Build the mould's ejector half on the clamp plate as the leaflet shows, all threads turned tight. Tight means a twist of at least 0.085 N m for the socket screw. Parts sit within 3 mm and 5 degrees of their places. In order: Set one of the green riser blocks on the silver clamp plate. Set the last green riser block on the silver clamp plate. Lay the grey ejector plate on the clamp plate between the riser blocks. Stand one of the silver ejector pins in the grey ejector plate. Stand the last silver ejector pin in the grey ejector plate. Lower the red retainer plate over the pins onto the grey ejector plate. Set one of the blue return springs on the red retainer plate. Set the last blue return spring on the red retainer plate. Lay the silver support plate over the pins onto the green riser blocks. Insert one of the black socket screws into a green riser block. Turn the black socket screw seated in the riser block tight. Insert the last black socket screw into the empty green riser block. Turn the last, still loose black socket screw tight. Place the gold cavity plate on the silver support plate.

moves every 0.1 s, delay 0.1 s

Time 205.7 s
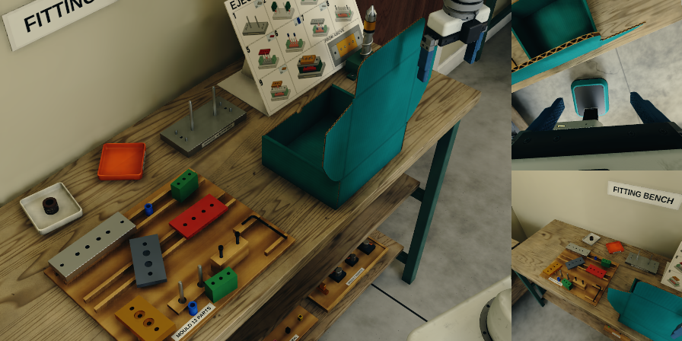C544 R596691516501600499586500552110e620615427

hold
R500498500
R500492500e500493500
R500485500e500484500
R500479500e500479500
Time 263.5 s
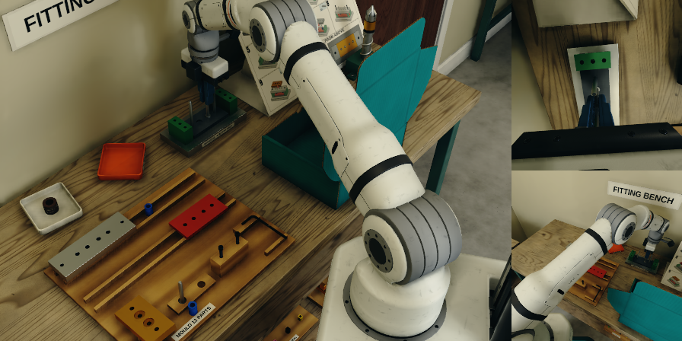C544 R474747560500600500574500433006e515648487

R500499500
R500501500
R500503500
R500503500
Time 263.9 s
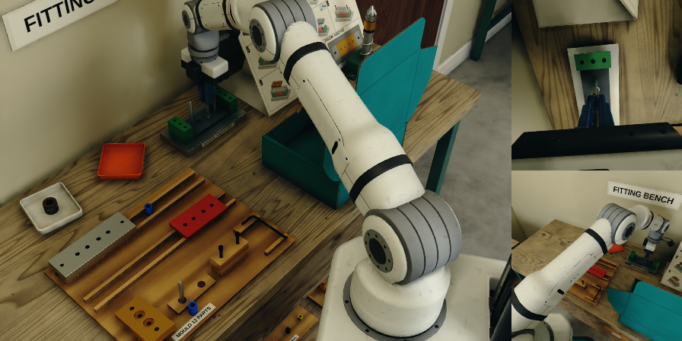C544 R474747560500600500574500433006e515648487

R500504500
R500500500
hold
hold
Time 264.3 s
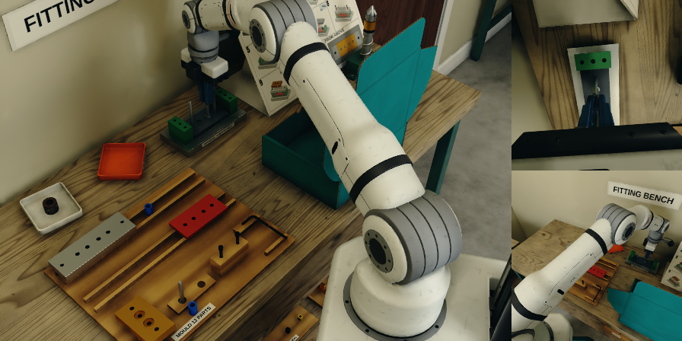C544 R474747560500600500574500433006e515648487

hold
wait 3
R500499500
R500498500
hold
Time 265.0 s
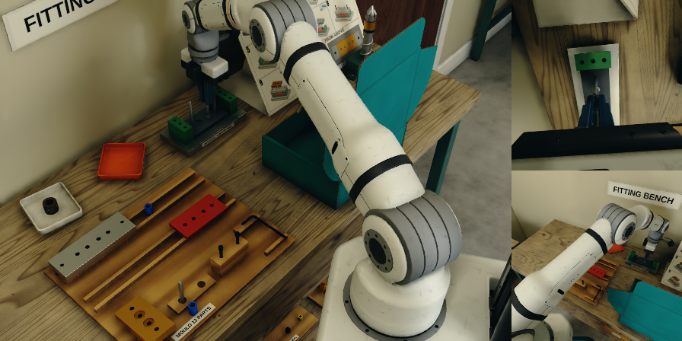C544 R474747560500600500574500433006e515648487

R501500500
R501502500
R501503500
R500503500
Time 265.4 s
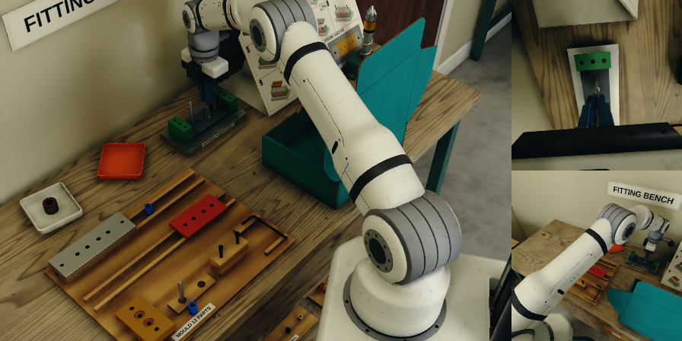C544 R474747560500600500574500433006e515648487

R500504500
R500500500
hold
hold
hold
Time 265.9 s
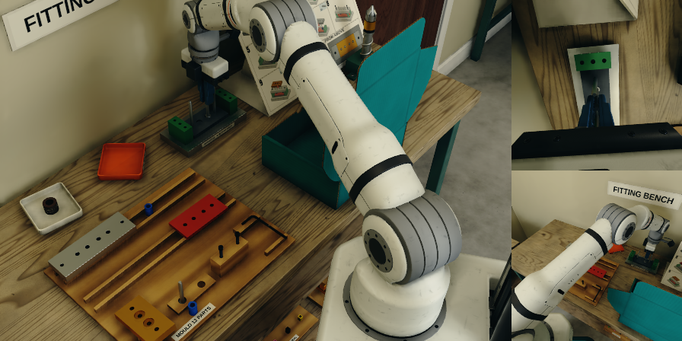C544 R474747560500600500574500433006e515648487

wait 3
R500499500
R500498500
hold
R500500501
R501502501
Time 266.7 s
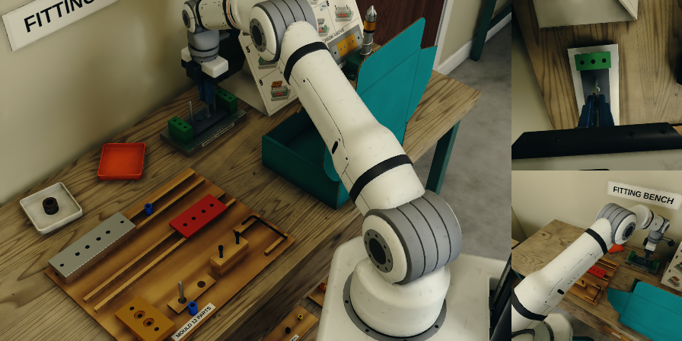C544 R474747561500600500574500433006e515648487

R501503500
R500503500
R500504500500500499500
R500500500500500500500
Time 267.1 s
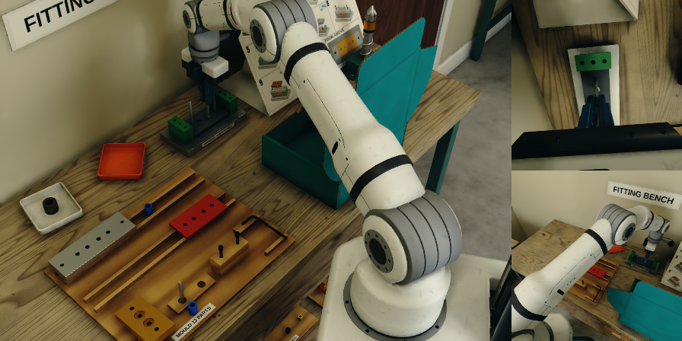C544 R474748561500600500574500433006e515649487

hold
hold
hold
hold
hold
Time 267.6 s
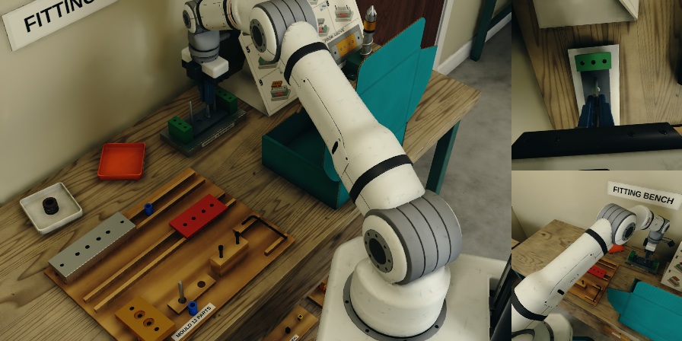C544 R474747561500600500574500433006e515648487

R500500500500500499500
R500499499
hold
hold
hold
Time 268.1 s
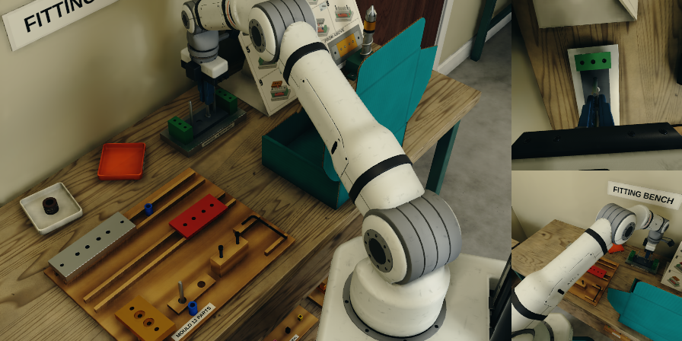C544 R474747560501600500574499433006e515648487

R500501500
R501502500
R501503500
R501504500
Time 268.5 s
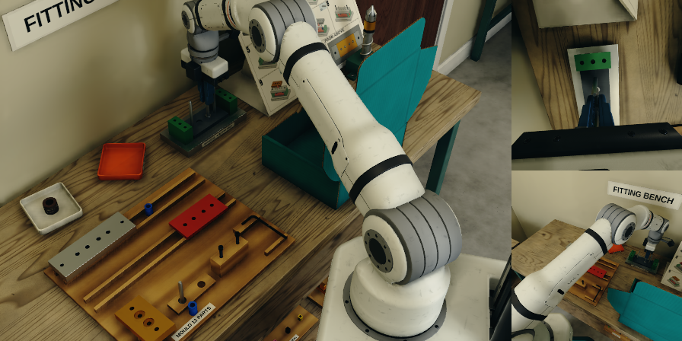C544 R474747560500600500574500433006e515648487

R500500500
hold
hold
hold
hold
